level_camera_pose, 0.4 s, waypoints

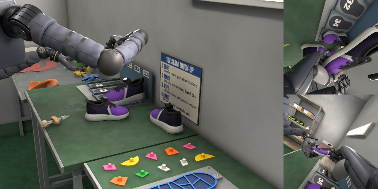R -149 349 1531, -43 83 36, -45 -55 71, 32, tips 16 23 124, 20 70 126, 4 69 125, -13 69 121, -28 66 109. L -276 390 1596, 93 -35 -12, -33 -93 13, 20, tips 15 -28 124, 21 -65 125, 5 -62 125, -12 -57 120, -28 -88 110. Base. Camera 1504, 0 34 94, 100 0 0
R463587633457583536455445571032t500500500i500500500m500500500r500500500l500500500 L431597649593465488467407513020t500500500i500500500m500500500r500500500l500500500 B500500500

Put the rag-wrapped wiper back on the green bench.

R492614625479595524462469587017t501527492i500484496m501491498r500496499 L431597649593465488467407513004t498474491i500517494m501512494r501502499
